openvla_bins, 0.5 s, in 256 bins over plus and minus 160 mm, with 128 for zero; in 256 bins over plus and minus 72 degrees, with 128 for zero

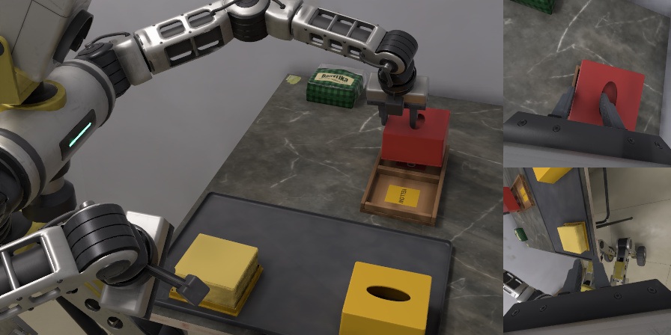R -113 144 859, 16 34 93, -22 93 -30, 20. L 297 -96 1369, 20 52 83, 94 13 -31, 45. Base. Camera 756, 1 -84 -54

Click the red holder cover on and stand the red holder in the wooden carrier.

128 128 128 128 128 128 46 127 138 135 128 128 127 89 128 128 128
